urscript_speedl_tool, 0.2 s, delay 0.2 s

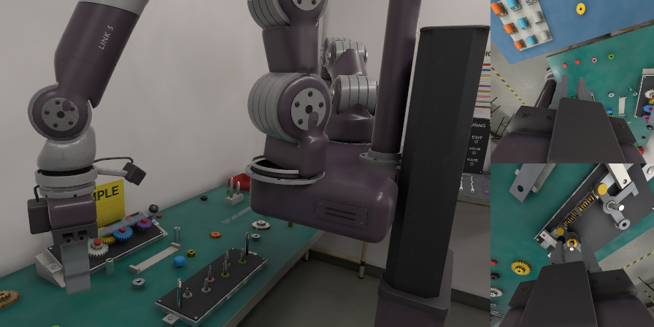R 286 395 1288, -2 100 5, 91 0 42, 33. L -218 273 427, 0 100 0, -53 0 85, 20. Base. Camera 450, 1 24 97, 100 -4 0

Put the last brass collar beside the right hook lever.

speedl(in_tool([-0.061, -0.235, -0.046, 0.02, -0.03, -0.14]), a=5) # right
rq_move(166) # right
speedl(in_tool([0.001, -0.002, 0.000, 0.00, 0.00, 0.00]), a=5) # left
rq_move(201) # left
set_base([0.000, 0.000, 0.00])
